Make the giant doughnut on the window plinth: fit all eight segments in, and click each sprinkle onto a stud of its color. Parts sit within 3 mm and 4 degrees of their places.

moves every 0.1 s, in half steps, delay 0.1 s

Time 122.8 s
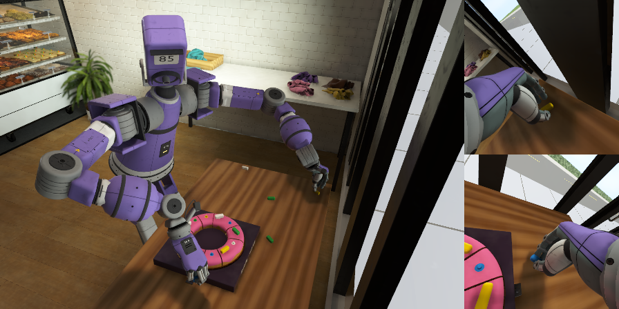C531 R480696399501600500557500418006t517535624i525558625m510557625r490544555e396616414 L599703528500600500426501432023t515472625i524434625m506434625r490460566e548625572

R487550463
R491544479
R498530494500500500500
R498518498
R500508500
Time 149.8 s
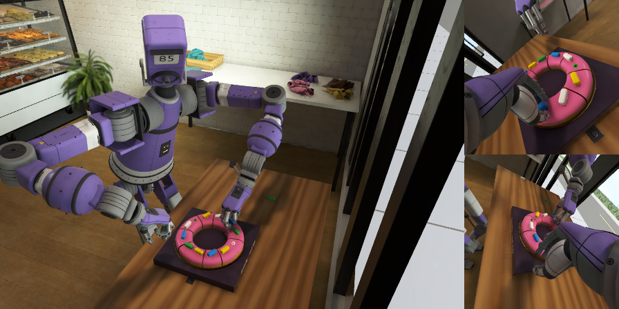C531 R449681428500600500580500559023t515528625i524566625m506566626r490540566e362618430 L504694463496600499554503584023t514473624i523436625m506434625r490458560e545613544

L504498498507504509500r500501505
L508496495517508519500r500501504
L513496493528512532500
L513492493535516541500
L509492493531514538500e479544454
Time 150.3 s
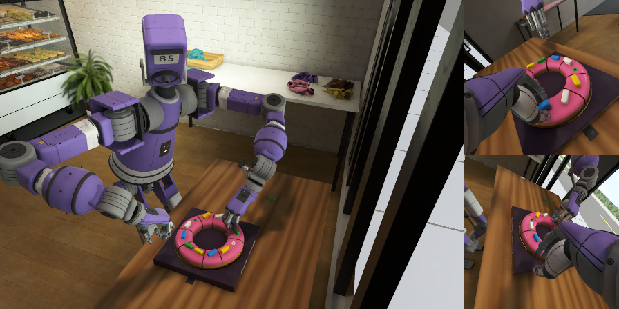C531 R449681428500600500580500559023t515528625i524566625m506566626r490540566e362618430 L506693463477596517560500580023t514473625i524435626m506434626r490460566e544624541

L506494494522510528500t501496500i500504500m500504500
L504498496513506515500t501493500i500506500m500506500
L500504500i500506500m500506500
Lt500494500i500506500m500506500
Lt500494500i500506500m500506500
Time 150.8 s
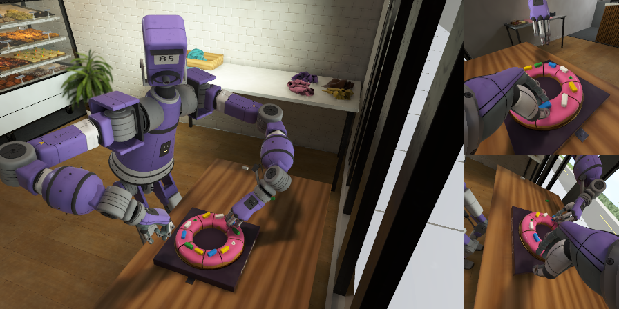C531 R449681428500600500580500559023t515528625i524566625m506566626r490540566e362618430 L506692462466589529564500577010t515467625i524441626m506441626r490460566e541628535

Lt500494498i499504499m500503498
Lt501483493i498508496m500507495r500500498
Lt503473488i497512494m499512493r500500497
Lt503471487i497514494m499513493r500500497
Lt503473488r500500497
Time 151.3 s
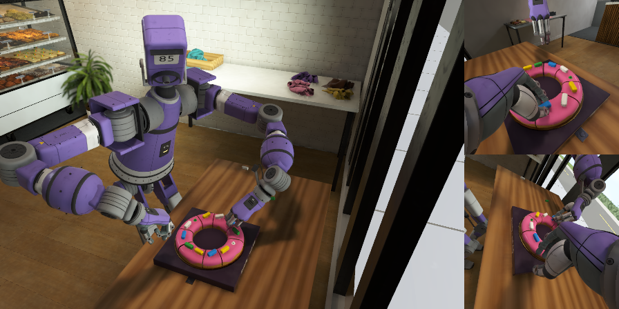C531 R449681428500600500580500559023t515528625i524566625m506566626r490540566e362618430 L506692462466590529564500577007t515464624i523442625m506442625r490460563e541628535

L500496500r500500497
L500490500498500498500r500500497
L498488502491500491500
L496490504483498483500r500499497
L493494508474496472500
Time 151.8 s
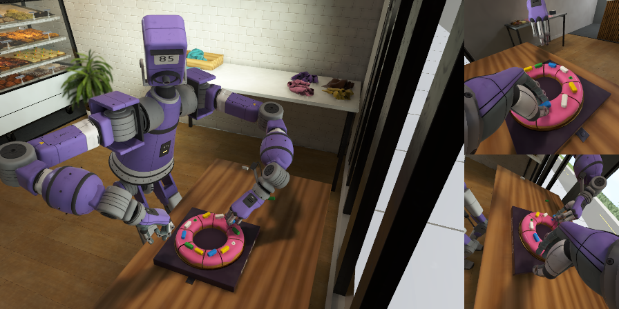C531 R449681428500600500580500559023t515528625i524566625m506566626r490540566e362618430 L506691462472593523564501577007t515464624i523442626m506442625r490459559e542626538

L491496509467496464500e519448543
L489498509468498466500i498515494r500499499e514444533
L489498507474498474500e507452521
L494500504485500485500
Lr500499499
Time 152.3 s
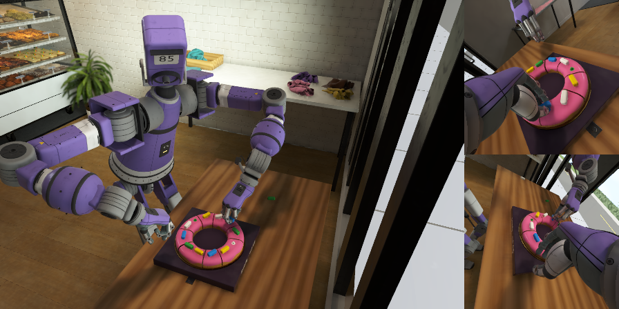C531 R449681428500600500580500559023t515528625i524566625m506566626r490540566e362618430 L505690463496600499563503578007t515464624i524442626m506442625r490458557e545614545

hold
hold
L500510502t504469485i496517492m499516492
L498518502t506460477i495522489m499520489
L498516502t506459475i496523488m500521488
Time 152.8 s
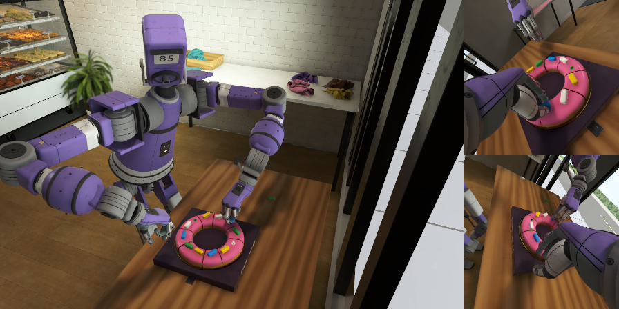C531 R449681428500600500580500559023t515528625i524566625m506566626r490540566e362618430 L505692464497600499563503578006t515464624i523442625m504443625r490457556e545615545

L498508500t506458475i495524488
L500506500i495523489
L502506498m498521488
L504508500
L502512502
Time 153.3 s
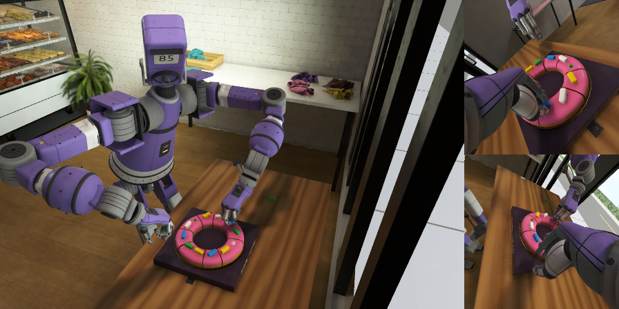C531 R449681428500600500580500559023t515528625i524566625m506566626r490540566e362618430 L505693463497600499563503578006t516463624i523443625m507442625r490457556e545616545

L504518504
L504526504
L506534506
L506536506t504467483i497518492m498516492
L504522504502500500500t501488496i499506498m499506498
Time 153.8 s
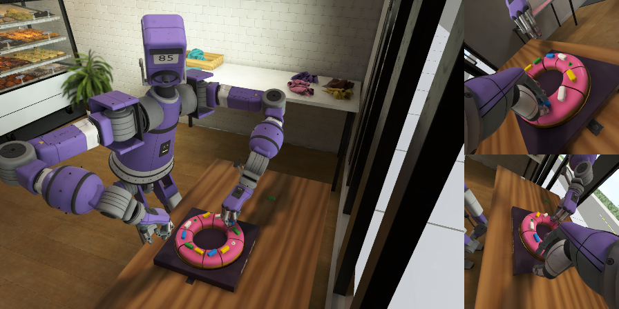C531 R448681428500600500580500559023t515528625i524566625m506566626r490540566e362618430 L505694463497600498563504578006t516463624i524442625m508442625r490457556e545617545

L500512504t499500500i499500500m499500500
L498504502t499501500i499499500m499499500
L498500502t500501500i500498500m500498500
Lt500502500i500498500m500498500e498490494
L500498500t500505500i500495500m500495500r500501502
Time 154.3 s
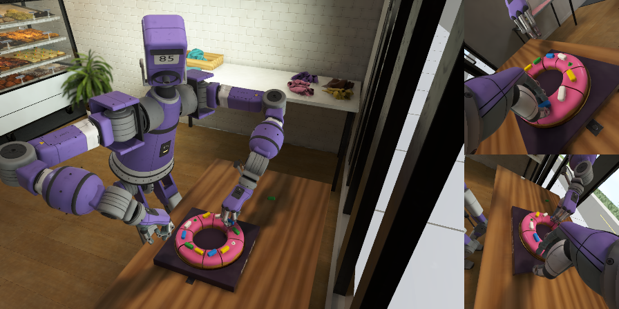C531 R449681428500600500580500559023t515528625i524566625m506566626r490540566e362618430 L505694464497600499563503578012t516466624i524439626m508440625r490457556e545617545

Lt500507500i500494500m499493500r500501505
Lt500505500i500496500r500501505
R502500502 Lm499498501r500501506
R509502509500498500500 L500496502t499500500r500501505
R519504517500494500500 L500488504r500501504
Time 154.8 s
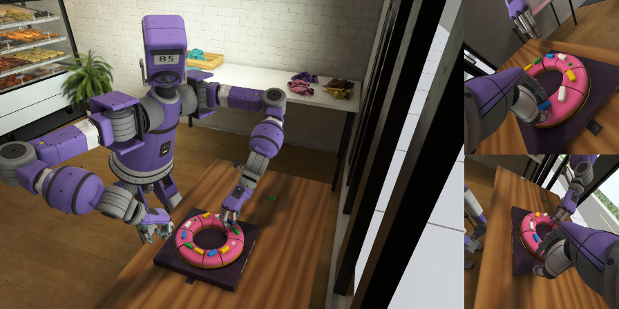C531 R449681429500600500580500560023t515528625i524566625m506566626r490540566e362618430 L505694464497600499563503578024t515473624i524434626m507433626r490459564e545616545

R538504533500490500500 L503476512500498500500m500501500
R557506550500486500500 L504468526
R575508568500480500500 L510472557500496500500
R590510581500476500500e602500445 L516482587500494500500
R596510587500476500500e622496449 L518498608500492500500
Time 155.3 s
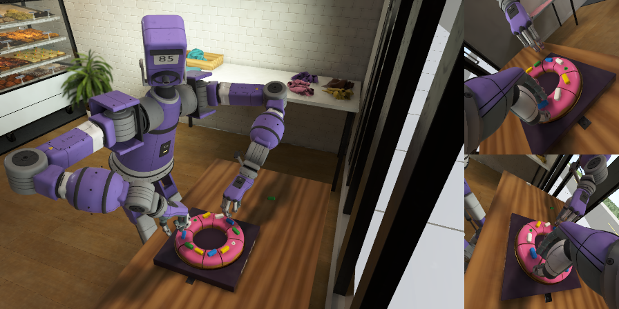C531 R465683442500600500571500571023t515528625i524566625m506566626r490540566e379619420 L507688474497600498560503580023t515472624i524434626m507434626r490460566e547610557

R598510589500474500500e638494456 L520508616502492498500
R596510587500476500500e642500470 L518514616502492500500
R598512587500474498500e648504482 L518516618502492500500e486528635
R598510589502474498500e646506498 L518516616502492500500e472546644
R596510587500476498500e647508515 L520518618502492498500
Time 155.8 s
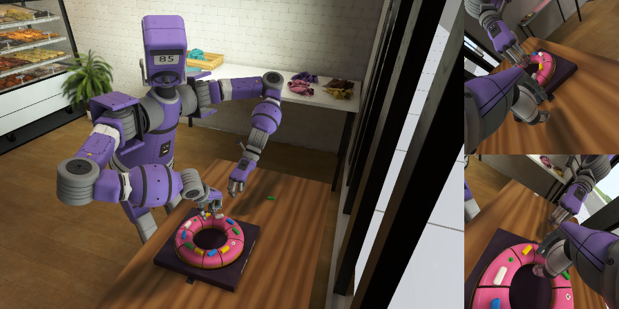C531 R491686466499600500552500585023t515528625i524566625m506566626r490540566e416619413 L512691505498600499554502584023t515472624i524434626m507434626r490460566e545614590

R596510587500476498500e642512528 L520516616502492498500
R596512587500474500500e640518540 L518516618502492500500
R598510589500474500500e635520554 L520516618502492500500
R600512589500474498500e626522567 L520516618502492500500
R600512587500476498500e617526579 L520516618502492498500
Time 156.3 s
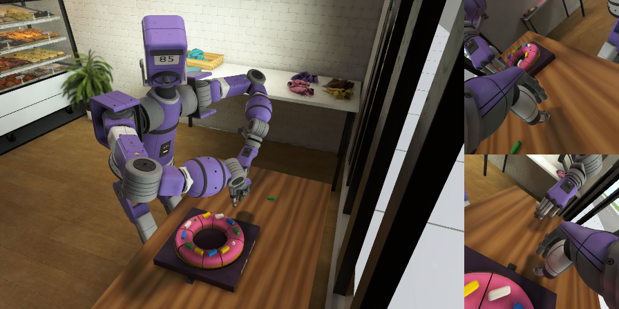C531 R516689488499600500532500595023t515528625i524566625m506566626r490540566e452623424 L517695535499600499548502588023t515472624i524434626m507434626r490460566e524620623

R598514587500476498500e610528590 L520516618502492498500e388510586
R594518585500476498500e601532601 L520518616502492500500e393504567
R596520585500476498500 L520518614502492500500e398498555
R587530574500478498500e574548622 L517518599502492500500e417502536
R576538566500480498500e561548627 L516518589502492500500e432502525
